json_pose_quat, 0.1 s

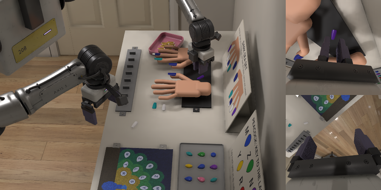R 506 -141 275, 0 0 -100, 0 -100 0, 94. L 522 399 59, 0 -1 -100, 95 -32 0, 20. Base. Camera 1234 -853 1232, -46 58 -67, 81 58 -6
{"right": {"position": [0.506, -0.141, 0.275], "rotation": [0.000, 1.000, 0.000, 0.000], "gripper": 0.094}, "left": {"position": [0.522, 0.399, 0.059], "rotation": [0.002, 0.813, 0.582, -0.002], "gripper": 0.020}, "base": [0.000, 0.000, 0.000]}

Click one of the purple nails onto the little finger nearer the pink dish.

{"right": {"position": [0.505, -0.141, 0.275]}, "left": {"position": [0.523, 0.399, 0.035], "rotation": [0.000, 0.812, 0.583, 0.002]}}
